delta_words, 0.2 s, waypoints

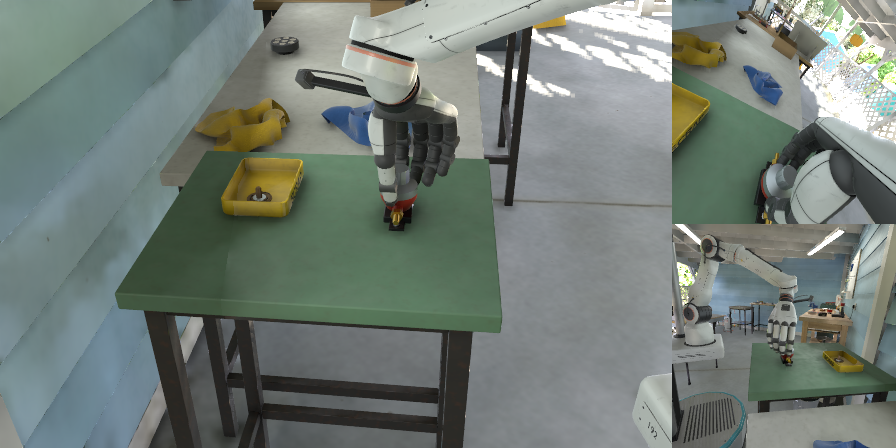R 76 540 955, 0 100 0, 38 0 92, 49, tips 22 32 176, 30 103 178, 5 102 178, -18 96 173, -39 100 155. Camera 1458, -2 54 84, 100 4 0

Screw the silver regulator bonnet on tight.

R left 1 away 1 tipnear 1 cw 15 tipright 1 close 15t503534490i500480496m501488497r500500500l500500500
